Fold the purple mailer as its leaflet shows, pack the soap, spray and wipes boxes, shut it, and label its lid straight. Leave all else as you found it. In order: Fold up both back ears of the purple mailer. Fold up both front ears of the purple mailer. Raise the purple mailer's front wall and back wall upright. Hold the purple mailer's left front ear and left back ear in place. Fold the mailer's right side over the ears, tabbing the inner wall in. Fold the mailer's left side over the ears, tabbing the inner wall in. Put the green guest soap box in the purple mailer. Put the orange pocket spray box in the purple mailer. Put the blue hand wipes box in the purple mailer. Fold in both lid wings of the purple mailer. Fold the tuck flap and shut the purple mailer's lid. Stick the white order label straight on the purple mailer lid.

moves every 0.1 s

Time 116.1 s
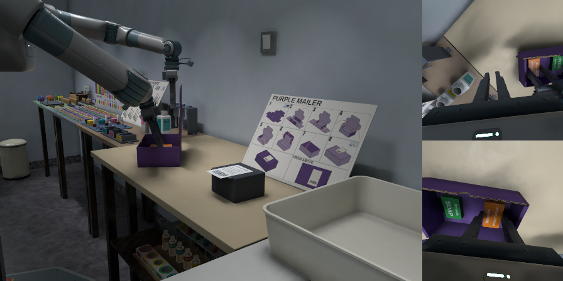C513 R446589608530595501494500600051e435519522 L454553656500600500506501400018e377466686

R500520500
hold
R500506499
hold
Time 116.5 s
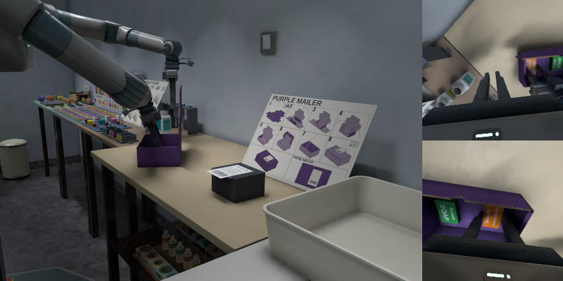C513 R446593608530595502494500600051e433521522 L454553656500600501506501400018e377466686

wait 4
R500499498
R501500497
hold
hold
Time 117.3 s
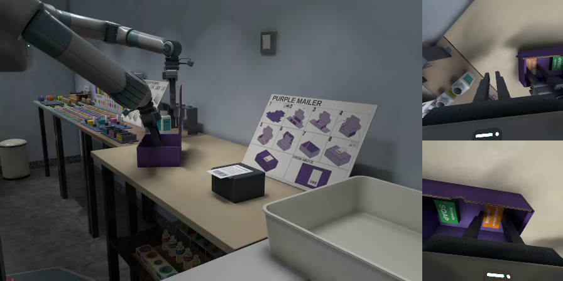C513 R446593608530595502494500600051e433521522 L454553656500600501506501400018e377466686

hold
hold
R500500498500500500510
R500500498500500500508
hold
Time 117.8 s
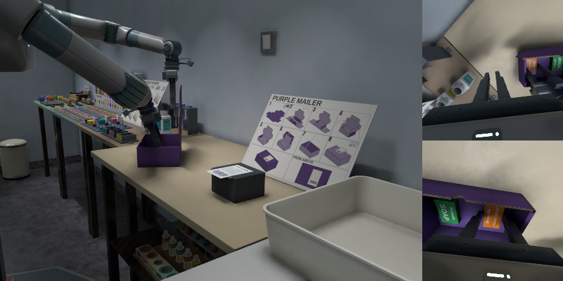C513 R447593607530595502494500600061e433521521 L454553656500600501506501400018e377466686

hold
R499494499
R499488499
R500478492
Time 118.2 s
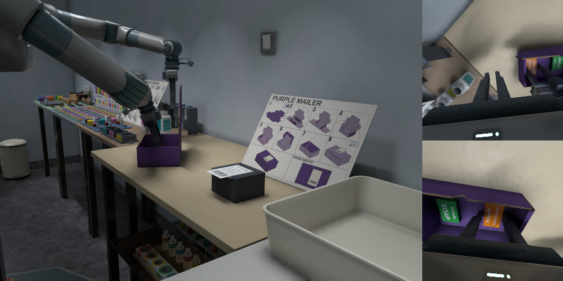C513 R446592607530595502494500600059e434520521 L454553656500600501506501400018e377466686

R501468479
R502461463500499499500e524486467
R504460449501497499500e534475454
R506463440501496498500e536473444
